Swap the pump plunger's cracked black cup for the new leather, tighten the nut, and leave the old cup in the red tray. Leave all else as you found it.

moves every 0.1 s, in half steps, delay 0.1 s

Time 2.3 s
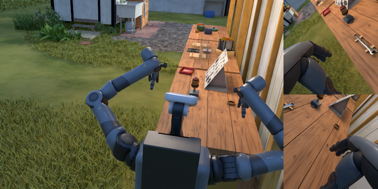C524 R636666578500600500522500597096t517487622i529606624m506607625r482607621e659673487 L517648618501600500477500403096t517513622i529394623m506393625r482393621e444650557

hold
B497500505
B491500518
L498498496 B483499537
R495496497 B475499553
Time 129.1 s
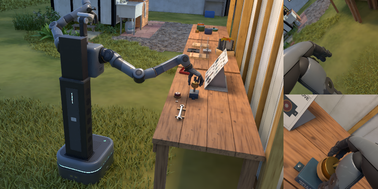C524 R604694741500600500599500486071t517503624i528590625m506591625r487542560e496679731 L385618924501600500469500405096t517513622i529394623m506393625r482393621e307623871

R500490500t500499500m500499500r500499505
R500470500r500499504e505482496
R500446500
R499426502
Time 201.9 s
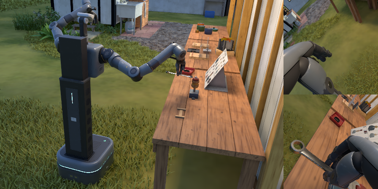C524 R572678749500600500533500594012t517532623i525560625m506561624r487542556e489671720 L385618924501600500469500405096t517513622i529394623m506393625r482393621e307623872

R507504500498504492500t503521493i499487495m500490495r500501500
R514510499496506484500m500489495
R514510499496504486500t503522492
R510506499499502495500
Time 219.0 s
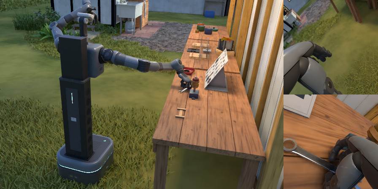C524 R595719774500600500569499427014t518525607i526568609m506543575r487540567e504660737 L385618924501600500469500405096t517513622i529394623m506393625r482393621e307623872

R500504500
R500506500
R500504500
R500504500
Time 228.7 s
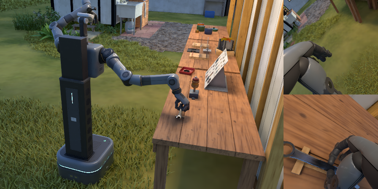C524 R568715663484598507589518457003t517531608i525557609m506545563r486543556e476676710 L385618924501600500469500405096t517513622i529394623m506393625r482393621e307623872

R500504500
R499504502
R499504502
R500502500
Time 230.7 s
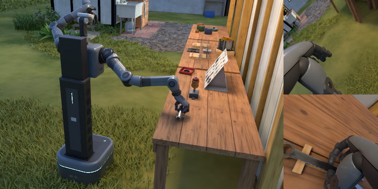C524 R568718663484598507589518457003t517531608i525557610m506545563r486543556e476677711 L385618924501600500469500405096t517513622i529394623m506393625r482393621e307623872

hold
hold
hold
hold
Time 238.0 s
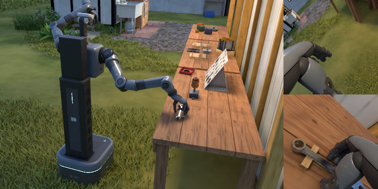C524 R568717667500600500597500475046t517516623i526578625m506578624r487540567e467688711 L385618924501600500469500405096t517513622i529394623m506393625r482393621e307623872

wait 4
R498498499t500505500i499494499m500495500
R498494499
Ri499494499
R500494500t500504500i500496500m500495500
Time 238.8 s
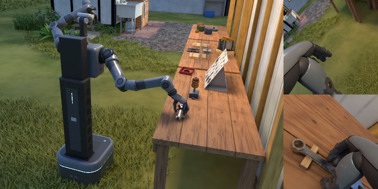C524 R568717667500600500597500475037t517519623i526573624m506574624r487540567e467688711 L385618924501600500469500405096t517513622i529394623m506393625r482393621e307623872

hold
Rt500503500
Rt500501500
Rt500505499i500498499m500498499r500500498
Rt500504500i500497500m500497500r500500499
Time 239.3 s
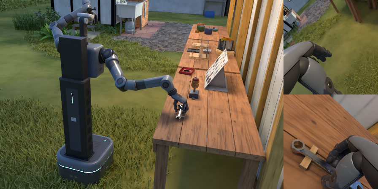C524 R568716667500600500597500475029t517523623i526569624m506569624r487540567e467688711 L385618924501600500469500405096t517513622i529394623m506393625r482393621e307623872

Rt500504500i500497500m500496500
Rt500503501i500498501m500496501r500500501
Rt500503500i500497500m500496500
Rt500504500i500496500m500501500
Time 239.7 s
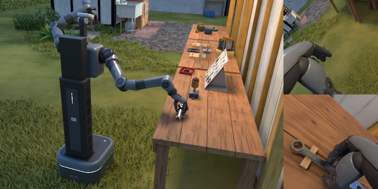C524 R568716667500600500597500475021t517528624i525566625m506565625r487540567e467688711 L385618924501600500469500405096t517513622i529394623m506393625r482393621e307623872

Rt500505500i500495500
Ri500496500
Rt500504500i500501500
Rt500502499i500499499m500498499
Rt500506498i500497499m500496499r500500498
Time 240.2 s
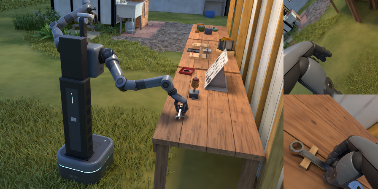C524 R568716667500600500597500475017t517532624i525564625m506567624r487540567e467688711 L385618924501600500469500405096t517513622i529394623m506393625r482393621e307623872

Rt501507498i499494499m500495499r500500497
hold
Rt501507498r500500497
Rt501508498i500494498m500497499r500500497
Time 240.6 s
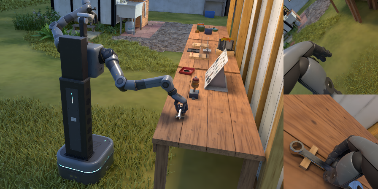C524 R568716667500600500597500475014t517533623i525562625m506564624r487540564e467688711 L385618924501600500469500405096t517513622i529394623m506393625r482393621e307623872

hold
Rt501510497i499493498m500496499r500500497
R500496500t502516495i499491498m500494498
R500490500t502517494i499491497m500493497r500500497
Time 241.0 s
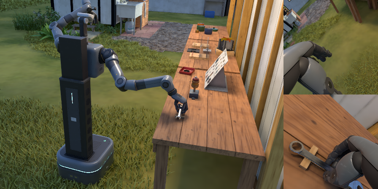C524 R568716667500600500597500475013t517533623i525562625m506563624r487540561e467688711 L385618924501600500469500405096t517513622i529394623m506393625r482393621e307623872

R500480500t502517494i499490497r500501498
R500474500r500501498
R500474500
R497474505500498500500
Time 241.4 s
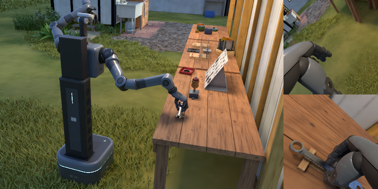C524 R568712666500600500597500475012t516533623i525562625m506563624r487541558e467686710 L385618924501600500469500405096t517513622i529394623m506393625r482393621e307623872

R493466528500490500500m500493497r500501499
R485458554497480501500
R480448574499472502500
R477442582500468500500
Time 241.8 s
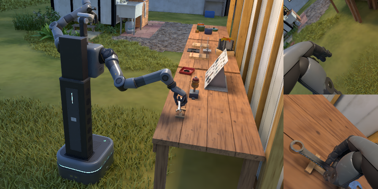C524 R566705674500600499599500485012t516533623i525562625m506563624r487542557e465686709 L385618924501600500469500405096t517513622i529394623m506393625r482393621e307623872

R478442585500466500500
R478444585502468501500
R478442585502468501500
R478442585501466503500
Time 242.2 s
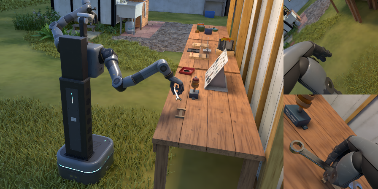C524 R561692693501600500600499509012t516533623i525562625m506563624r487542557e462687708 L385618924501600500469500405096t517513622i529394623m506393625r482393621e307623872

R480444588501466503500
R487448590502466501500
R495456592502464501500
R505466591502464501500
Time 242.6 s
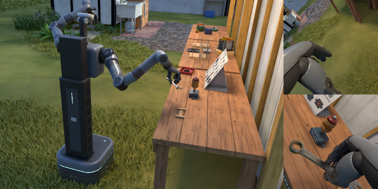C524 R558680712501600500594500534012t516533623i525562625m506563624r487542557e464685708 L385618924501600500469500405096t517513622i529394623m506393625r482393621e307623872

R511476588502464501500
R518482585501464503500
R524490581500464500500
R527494583500464500500t503516495i499489496r500501500
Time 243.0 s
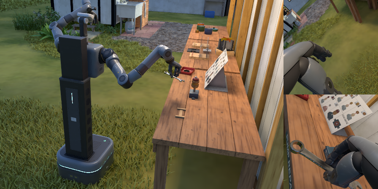C524 R561675733500600500579500562012t516533623i525562625m506563624r487542557e474681711 L385618924501600500469500405096t517513622i529394623m506393625r482393621e307623872

R530498583502464501500
R530498583500464500500
R531498585500464500500
R532498579500466500500
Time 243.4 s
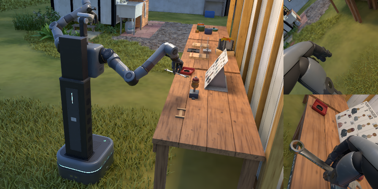C524 R567674749500600499561501579012t517533623i525561624m506563624r486543557e482678715 L385618924501600500469500405096t517513622i529394623m506393625r482393621e307623872

R534506557501474498500
R534514529501482498500
R525514505500490500500
R517512491
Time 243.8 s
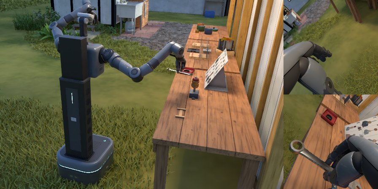C524 R575676760500600500546500589012t517533623i525561624m506563624r486543557e491673722 L385618924501600500469500405096t517513622i529394623m506393625r482393621e307623872

hold
R502500497501500498500
hold
hold
